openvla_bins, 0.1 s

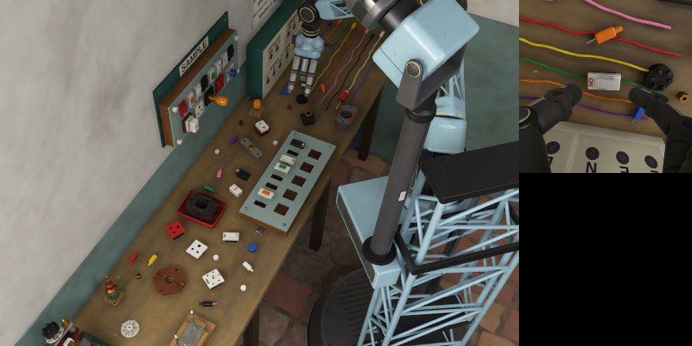R 176 -373 2230, -1 64 77, -30 73 -61, 56, tips 0 -41 176, 30 124 157, 0 39 178, -30 125 157. Camera 2347, 1 -64 -77

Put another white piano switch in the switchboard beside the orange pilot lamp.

128 132 134 128 127 127 95 128 128 128 128 128 128 128 128 128 128 128 128
